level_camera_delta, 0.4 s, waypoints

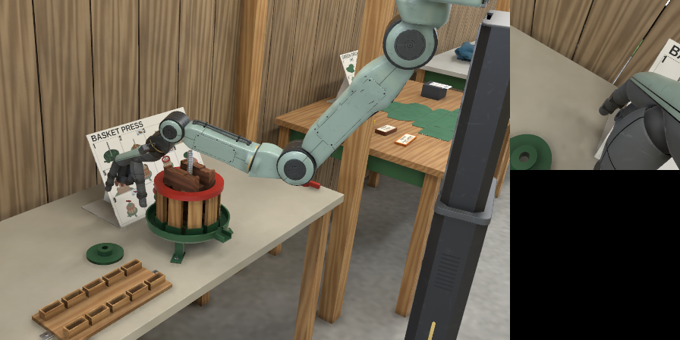R -309 769 1474, -11 98 -16, -83 0 56, 82, tips 19 -12 148, 19 125 148, 8 53 89, -14 48 80. Base. Camera 930, 3 41 91, 100 -8 0

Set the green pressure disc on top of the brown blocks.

R478546466497503502481t500513501i500484502m500500500r500500500 B500500500
